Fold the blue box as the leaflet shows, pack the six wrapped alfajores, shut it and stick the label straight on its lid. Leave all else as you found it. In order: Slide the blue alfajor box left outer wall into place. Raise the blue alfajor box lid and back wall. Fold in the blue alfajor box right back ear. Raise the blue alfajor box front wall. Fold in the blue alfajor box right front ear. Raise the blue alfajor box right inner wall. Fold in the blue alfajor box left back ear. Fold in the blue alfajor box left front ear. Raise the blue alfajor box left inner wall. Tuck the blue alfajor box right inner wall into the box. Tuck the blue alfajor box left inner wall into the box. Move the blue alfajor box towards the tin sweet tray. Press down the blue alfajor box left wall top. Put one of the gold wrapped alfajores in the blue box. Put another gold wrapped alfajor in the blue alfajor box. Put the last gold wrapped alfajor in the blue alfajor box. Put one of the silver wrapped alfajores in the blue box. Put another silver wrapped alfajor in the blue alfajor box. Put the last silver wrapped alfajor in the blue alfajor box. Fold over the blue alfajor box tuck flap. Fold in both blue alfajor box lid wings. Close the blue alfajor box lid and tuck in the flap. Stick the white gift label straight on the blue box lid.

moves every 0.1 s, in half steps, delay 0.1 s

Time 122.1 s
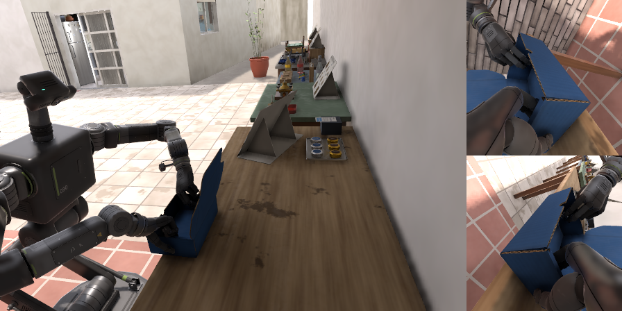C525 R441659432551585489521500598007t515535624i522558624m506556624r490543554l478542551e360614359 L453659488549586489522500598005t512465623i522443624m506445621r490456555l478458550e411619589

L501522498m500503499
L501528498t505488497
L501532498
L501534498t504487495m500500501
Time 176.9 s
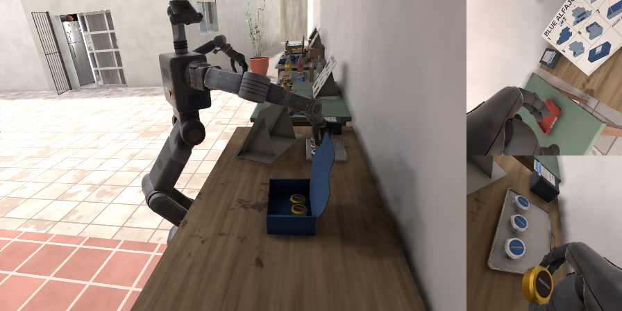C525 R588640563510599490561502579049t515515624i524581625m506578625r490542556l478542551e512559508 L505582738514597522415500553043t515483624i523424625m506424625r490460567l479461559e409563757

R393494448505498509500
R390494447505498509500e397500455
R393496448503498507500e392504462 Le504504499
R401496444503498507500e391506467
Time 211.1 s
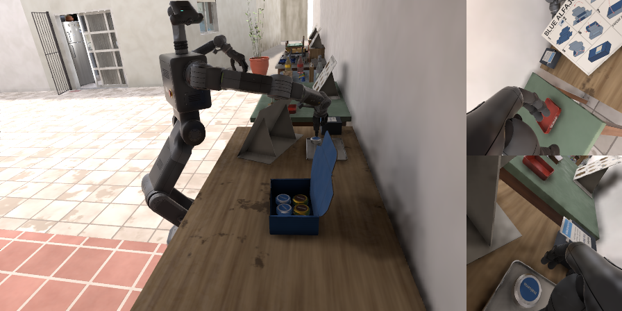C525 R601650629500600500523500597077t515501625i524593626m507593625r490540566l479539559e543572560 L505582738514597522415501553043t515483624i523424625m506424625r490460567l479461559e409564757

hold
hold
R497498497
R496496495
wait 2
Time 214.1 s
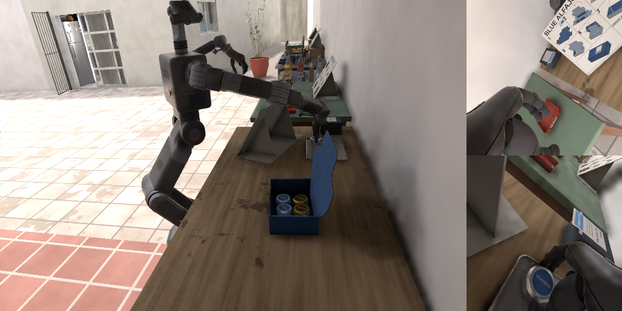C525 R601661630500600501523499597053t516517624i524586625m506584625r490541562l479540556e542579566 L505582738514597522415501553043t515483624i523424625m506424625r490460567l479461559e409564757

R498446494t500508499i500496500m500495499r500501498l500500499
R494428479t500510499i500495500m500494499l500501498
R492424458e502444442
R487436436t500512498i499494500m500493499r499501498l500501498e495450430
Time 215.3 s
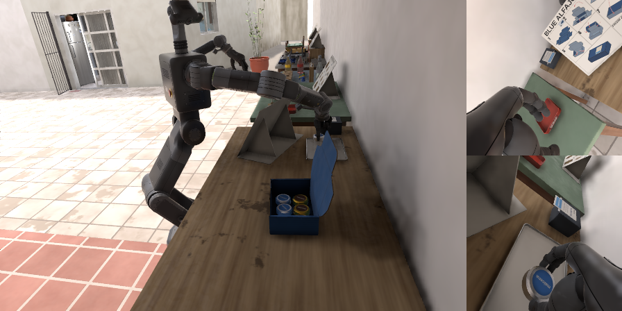C525 R594642589500600498536501593050t515518625i524583625m506582625r490543556l478542551e531562528 L505582738514597522415500553043t515483624i523424625m506424625r490460567l479461559e409563757

R462492399498512501500
R449492408498510501500
R431492415498510501500
R416492421498508501500
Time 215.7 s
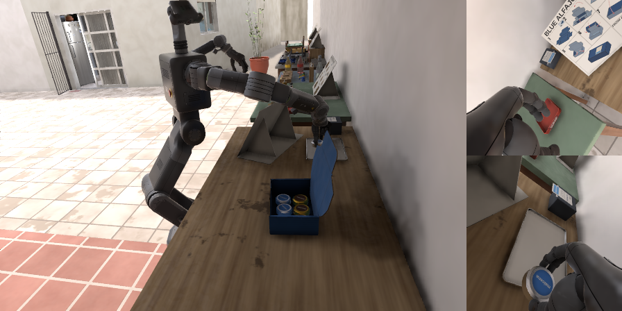C525 R586640569500600498543502590050t515518625i524583625m506582625r490543556l478542551e519559514 L505582738514597522415500553043t515483624i523424625m506424625r490460567l479461559e409564757

R405492427498508501500
R402492433500508503500
R400494434500508503500
R401496431500506503500e388498457
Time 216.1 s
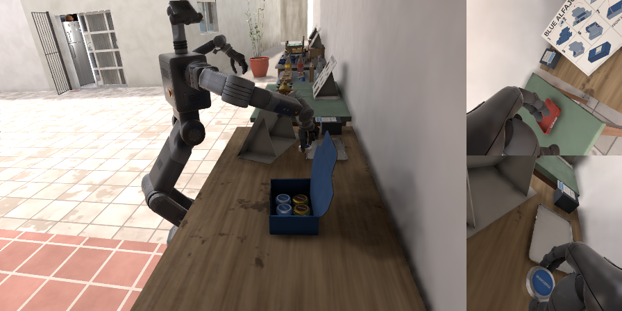C525 R568639555499600497548503587050t515518625i524583625m506582625r490543556l478542551e501558501 L505582738514597522415501553043t515483624i523424625m506424625r490460567l479461559e409564757

R405496430498506501500e385500462
R412496427498508501500e385502472
R424496422500510500500e390502481
R442498413501510502500
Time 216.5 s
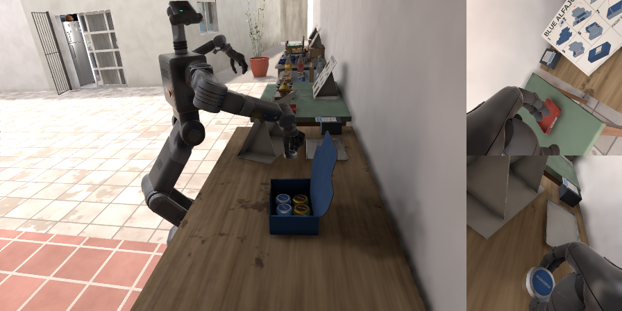C525 R549638541499600496553504585050t515518625i524583625m506582625r490543556l478542551e478558493 L505582737514597522415501553043t515483624i523424625m506424625r490460567l479461559e409564757

R457500406501512502500
R468500394501514502500
R472500389500518500500
R474498385500520500500
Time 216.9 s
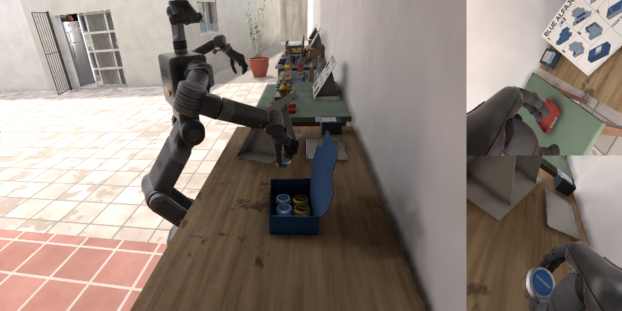C525 R541639522499600498560503580050t515518625i524583625m506582625r490543556l478542551e461559492 L505582737514597522415501553043t515483624i523424625m506424625r490460567l479461559e409563757

R472498383500520500500
R477498385502520499500
R477500382502520499500
R478500384502520499500
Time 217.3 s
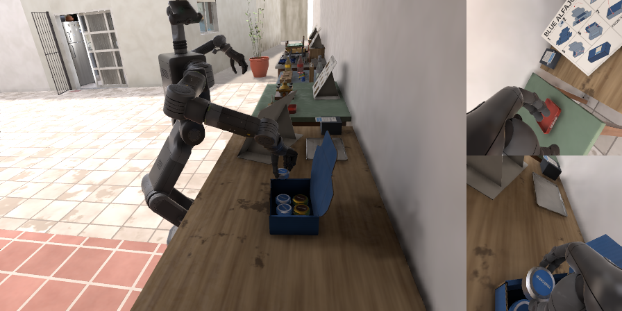C525 R536639499499600499570501571050t515518625i524583625m506582625r490543556l478542551e452561493 L505582737514596522415501553043t515483624i523424625m506424625r490460567l479461559e409563757

R481498387502518499500
R484498395500514497500
R487500405499510498500
R492504417
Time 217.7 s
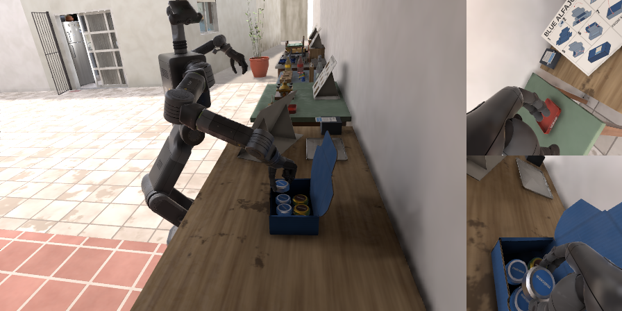C525 R532639477501600501578499563050t515518625i524583625m506582625r490543556l478542551e451565493 L505582737514596522415501553043t515483624i523424625m506424625r490460567l479461559e409564757

R496508426
R506514434
R510520446
R509514467
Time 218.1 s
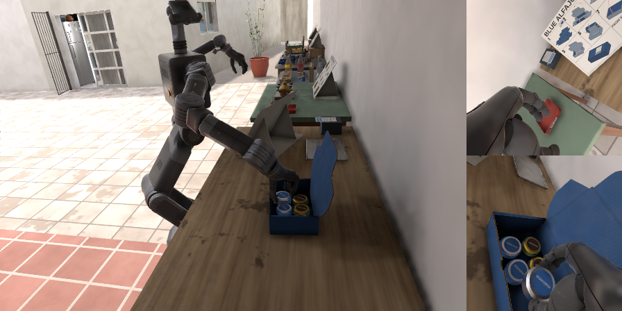C525 R531641462501600500579499562050t515518625i524583625m506582625r490543556l478542551e459569493 L505582737514596522415501553043t515483624i523424625m506424625r490460567l479461559e409564757

R504506486
hold
hold
R500496503
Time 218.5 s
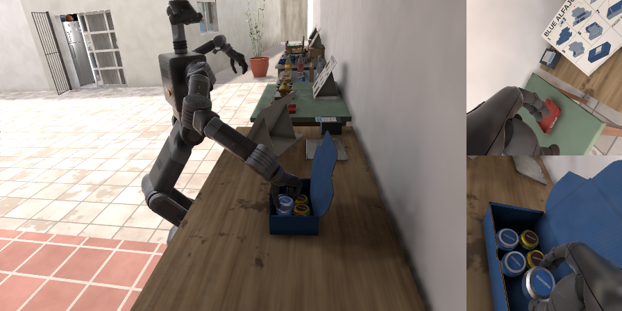C525 R532643459501600500578499562050t515518625i524583625m506582625r490543556l478542551e465571493 L505582737514596522415500553043t515483624i523424625m506424625r490460567l479461559e409564757

R501518502
R500556500
R500580500e529566517
R501576502e529568520
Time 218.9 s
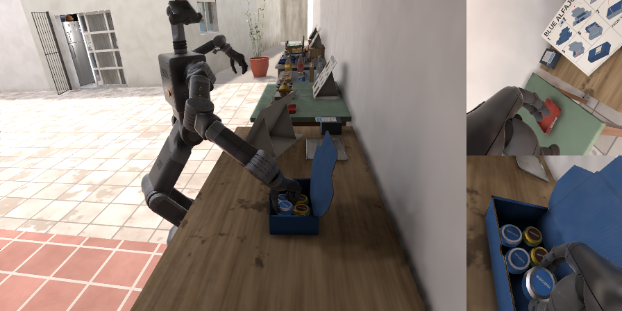C525 R532650459500600500579500562050t515518625i524583625m506582625r490543556l478542551e467574494 L505582737514596522415501553043t515483624i523424625m506424625r490460567l479461559e409564757

R503556503e525552518
R500540503e523536512
R500524503e516528510
R500512503
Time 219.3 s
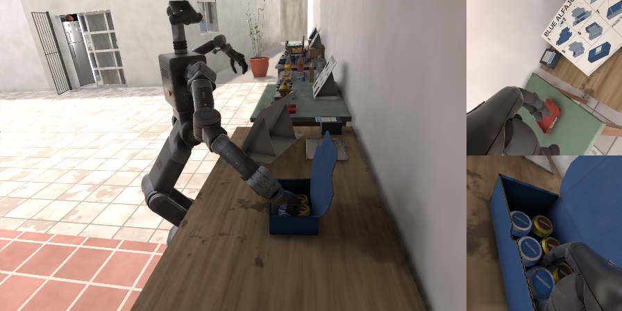C525 R532661459501600500579499562050t515518625i524583625m506582625r490543556l478542551e472585497 L505582737514596522415500553043t515483624i523424625m506424625r490460567l479461559e409564757

Rt501507499i500497500m500496500
Rt500501500i500501500m500501500
Rt500499500
Rt500499500i500502500m500502500
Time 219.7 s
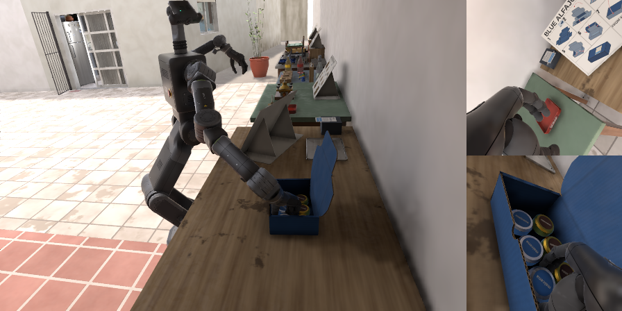C525 R532662459501600500578499562052t515517625i524584625m506583625r490543556l478542551e473586498 L505582738514596522415501553043t515483624i523424625m506424625r490460567l479461559e409564757

Rt500499500i500502500m500502500
Rt500499500i500502500
Rt500494500i500504500m500504500r500499502l500499501
Rt500493500i500502500r500499504l501498503
R501496502i500499500m500502500l501498506
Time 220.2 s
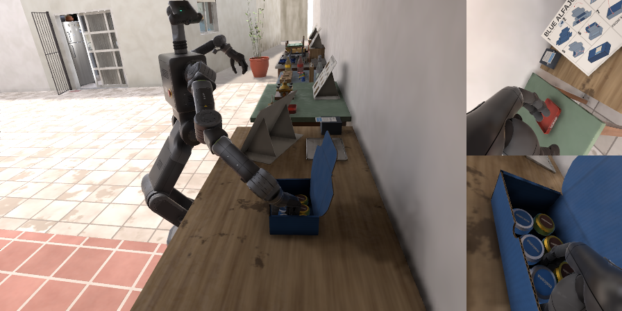C525 R532662459501600500579500562058t515514625i524587625m507586625r490542556l478542551e473587498 L505582737514596522415500553043t515483624i523424625m506424625r490460567l479461559e409564757

Ri500497500r500499506
R501484502l500500503e492502499
R501460502r500499505l500500502e478492495
R500434503r500500502l500500502
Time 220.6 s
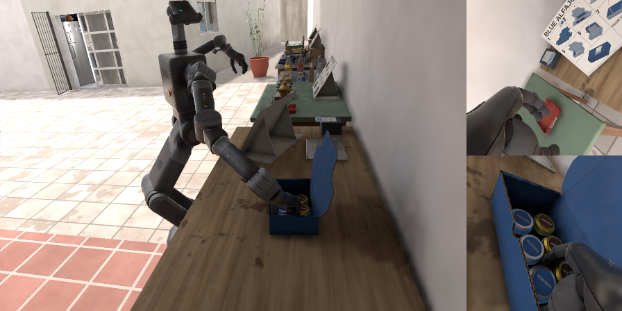C525 R532661459500600500578500562064t515509625i524586625m507588625r490541563l479540557e472587498 L505582737514596522415500553043t515483624i523424625m506424625r490460567l479461559e409564757

R500412503m500499500r500500502
R497408505
R492410506497502497500t500505500i500497500m500497500r499500500
R481418508491506492500t500501500i500498500r500500501
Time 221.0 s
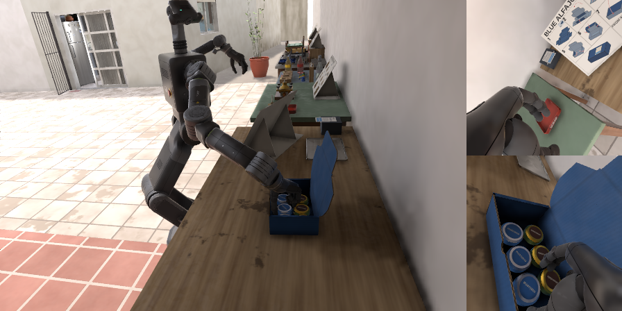C525 R531647459501600500578500562063t515508625i524586625m507588625r490540566l478540559e465581496 L505582737514596522415500553043t515483624i523424625m506424625r490460567l479461559e409563757

R468420508483512488500t500503500i500496500m500495500
R464420509481512487500t500504500i500495500m500495500
R471416508486510489500m500495500
R489418522491506492500t500499500i500499500m500499500
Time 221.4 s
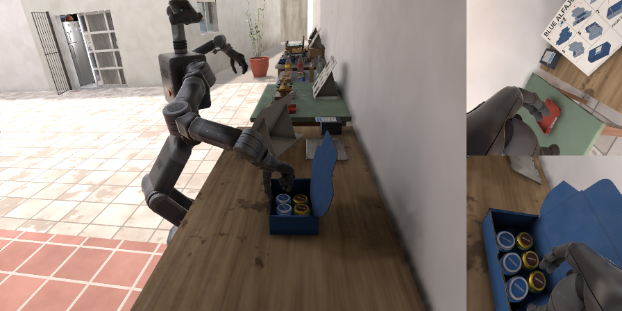C525 R526631459507599490582500557055t515512625i524581625m506583625r490540566l478540559e447575496 L505582737514596522415500553043t515483624i523424625m506424625r490460567l479461559e409563757

R507422546t500504500i500497500m500497500r500500499
R521430573500500497500t500501500i500498500
R529436593503500497500t500503500
R532444603505500496500t500507499i499496499m500496499r500500498l501500499
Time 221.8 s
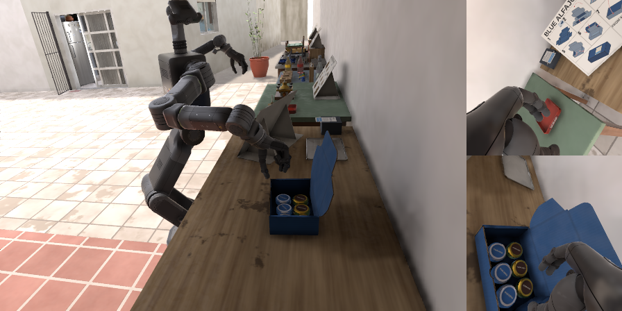C525 R526616467510598486584499555048t515515625i524578626m506579625r490540566l478540559e438570497 L505582737514596522415500553043t515483624i523424625m506424625r490460567l479461559e410564757

R533450607505500496500t500501500i500499500m500499500r499500500l501499500
R534458609505500496500r500500501
R535460610505500496500l500500501
R537464612506498498500t500499500i500501500
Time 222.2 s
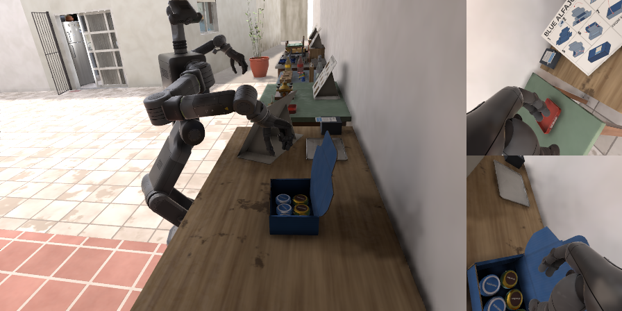C525 R532606487513598488584496555044t515518625i524576625m506577625r490540566l479539559e435566498 L505582737514596522415501553043t515483624i523424625m506424625r490460567l479461559e409563757

R538464613506498498500
R537466612506500498500
R539466612505500496500
R538468611505500496500
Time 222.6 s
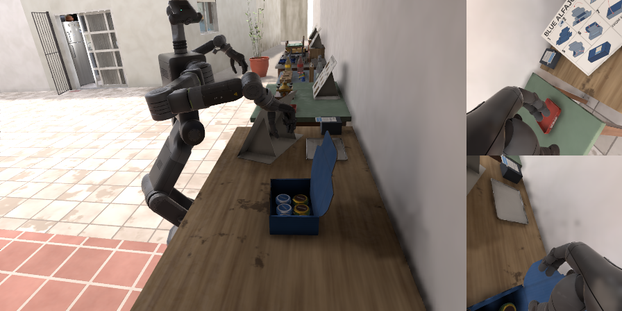C525 R539599509514599491583493555045t515517625i524577625m506577625r490540566l479539560e438562496 L505582738514596522415500553043t515483624i523424625m506424625r490460567l479461559e409563757

R538470611505498496500e550488485
R539470612506498498500i500499500m500499500
R542470613507498497500
R543474610506500498500
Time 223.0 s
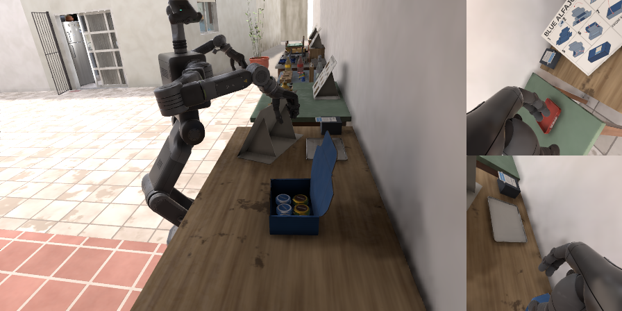C525 R547593530517598494583489555045t515517625i524577625m506577625r490540566l479539560e448558493 L505582738514596522415501553043t515483624i523424625m506424625r490460567l479461559e409563757

R541472611506500498500
R541472611506500498500e601496498
R542472613507500497500e610500506
R543474610506500498500e617500514
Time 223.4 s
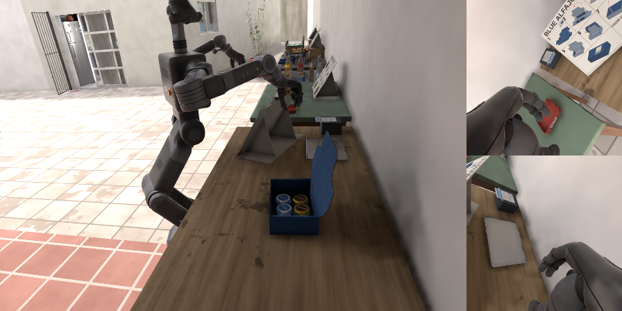C525 R555588552518598498582486555044t515517625i524576625m506576625r490540566l479539560e466555492 L505582738514596522415501553043t515483624i523424625m506424625r490460567l479461559e409563757

R543474610506498498500e620494524
R535480588e599498523
R520488550503500497500
hold
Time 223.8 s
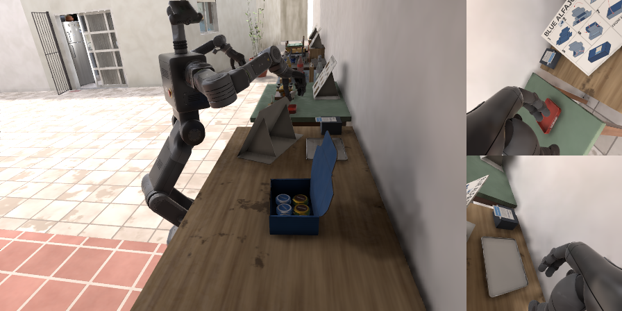C525 R562584572519598502582483555044t515517625i524576625m506576625r490540566l479539560e488555496 L505582738514597522415501553043t515483624i523424625m506424625r490460567l479461559e409564757

hold
hold
hold
B496495496
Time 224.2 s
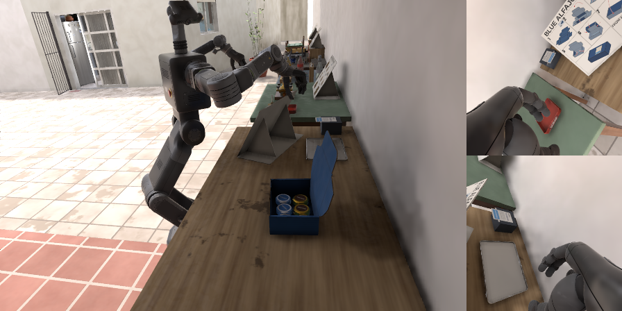C525 R563583574520598502582482554044t515517625i524576625m506576625r490540566l479539560e490555496 L505582738514597522415501553043t515483624i523424625m506424625r490460567l479461559e409564757

B489485489
B481474481
B473465474
R496500483503500500500 B467458469
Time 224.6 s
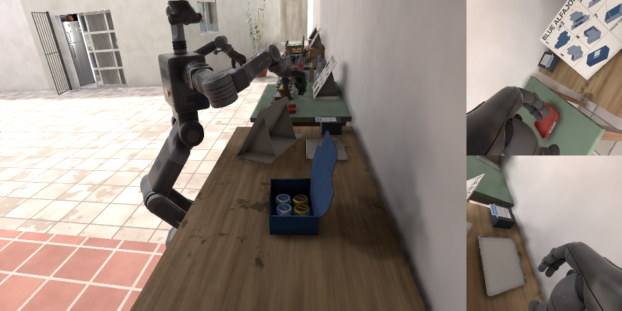C525 R561583566520598501583483552044t515517625i524576625m506576625r490540566l479539560e484555488 L507583731515597521417501555043t515483624i523424625m506424625r490460567l479461559e412564751

B462453465
B459449462
B458449461
B460450462
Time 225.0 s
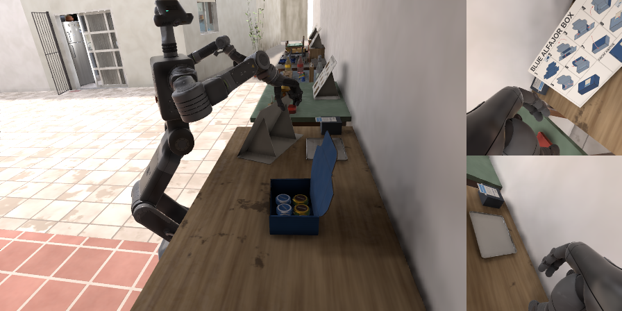C525 R547583528520598500588482544044t515517625i524576625m506576625r490540566l479539560e464555461 L510582698517597520422500563043t515483624i523424625m506424625r490460567l479461559e418564730

B464454465
B468459469
B474467475
R504498508 B482476482
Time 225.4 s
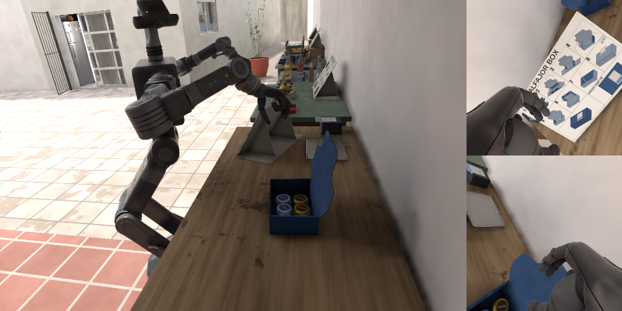C525 R529583493520598498592482534044t515517625i524576625m506576625r490540566l479539560e440555435 L510582666519596518429500571043t515483624i523424625m506424625r490460567l479461559e422564708

B490487490
B496494496
B497491494
B494480487
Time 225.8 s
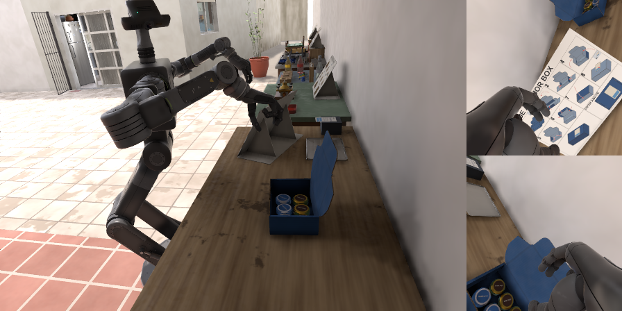C525 R522583482520598498593482531044t515517625i524576625m506576625r490540566l479539560e432555427 L509582655520596518432500573043t515483624i523424625m506424625r490460567l479461559e423564700

B489467480
B484457475
B481449470
B479443465
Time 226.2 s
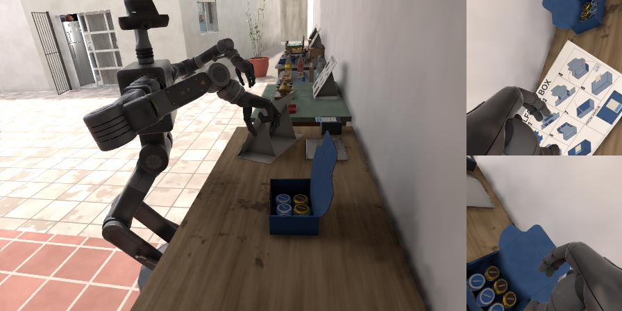C525 R517583465519598496595483526044t515517625i524576625m506576625r490540566l479539560e422555414 L512582639520597516436501577043t515483624i523424625m506424625r490460567l479461559e428564687

B479441464
B478440463
B479443464
B480446466
